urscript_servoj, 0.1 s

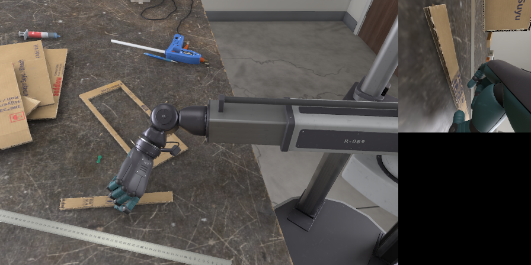R joints 57 86 157 52 -61 -133, 569 -549 11, 49 -51 -71, 72 69 0, 24, tips 16 18 106, 16 78 105, 6 36 87, -9 32 78, -18 32 70. Torso joints 506. Camera 855 -142 717, -60 -38 -70, -59 80 7
servoj([0.9887, 1.5042, 0.157, 0.9131, -1.0691, -2.3141])
rq_move(188)
set_thumb([0.016, 0.018, 0.106])
set_index([0.016, 0.078, 0.105])
set_middle([0.006, 0.036, 0.087])
set_ring([-0.009, 0.032, 0.078])
set_little([-0.018, 0.032, 0.070])
set_torso([0.506])

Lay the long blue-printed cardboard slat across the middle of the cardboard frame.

servoj([0.9903, 1.4970, 0.158, 0.9222, -1.0696, -2.3230])
set_thumb([0.016, 0.018, 0.107])
set_ring([-0.009, 0.032, 0.077])
set_little([-0.018, 0.032, 0.071])
